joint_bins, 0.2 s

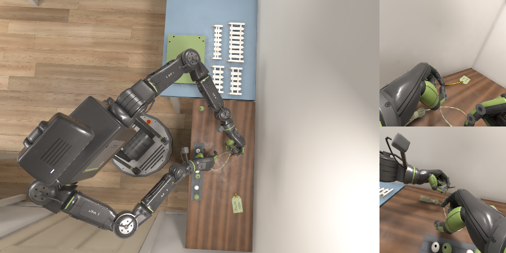R joints 77 -11 -106 78 29 -31 102, 402 310 121, -15 53 -83, 83 53 19, 27, tips 15 18 124, 15 76 125, 7 44 74, -10 40 66, -21 39 60. L joints -5 73 -19 97 -11 5 134, 502 381 125, 45 -68 -58, -89 -40 -21, 0, tips 16 -38 106, 19 -51 108, 7 -45 63, -10 -43 56, -22 -41 51. Torso joints 460. Base. Camera 326 243 1263, -7 8 -99, 73 69 0

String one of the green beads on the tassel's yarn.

114 116 138 129 123 95 108 69 128 128 128 128 128 128 128 128 128 128 128 128 128 128 128 132 131 124 126 128 130 129 0 128 128 128 128 128 128 128 128 128 128 128 128 128 128 128 129 128 128 128
